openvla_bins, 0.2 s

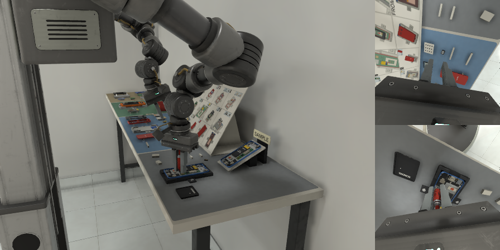R -24 139 895, 1 96 29, -84 -15 52, 15. L -94 -43 1179, 32 85 41, -90 41 -14, 22. Base. Camera 430, 0 -96 -29

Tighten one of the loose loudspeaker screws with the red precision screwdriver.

129 129 128 128 137 131 1 128 128 128 128 128 128 51 128 128 128
